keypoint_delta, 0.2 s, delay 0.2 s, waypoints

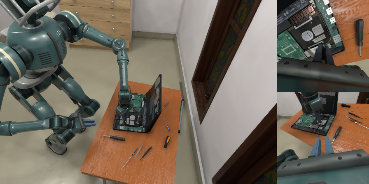R -219 934 654, 79 48 38, 43 1 -90, 14. L -38 1006 759, 1 100 0, -71 1 -71, 9. Base. Camera 1069, 4 71 70, 100 -5 0

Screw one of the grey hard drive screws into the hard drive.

R500501499500499501500499501 L501493500500500514498500487 B500500500
